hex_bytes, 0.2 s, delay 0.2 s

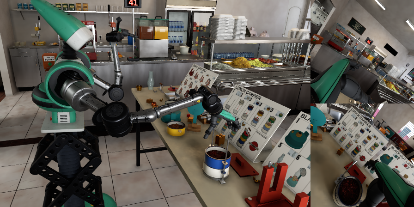R 275 452 868, 1 100 5, 85 -3 53, 96, tips 15 -26 115, 21 120 115, 4 120 116, -13 121 113, -28 117 92. L -154 115 1593, 75 17 64, 60 21 -77, 96, tips 15 12 123, 21 -106 124, 4 -106 125, -13 -107 122, -28 -104 102. Base. Camera 646, 1 35 94, 100 -2 0

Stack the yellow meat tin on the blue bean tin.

96384E6897BF7EE7FF000800800800800800800800800800800800800800800800800800800800800800000800800800800800800800800800800800800800800800800800800
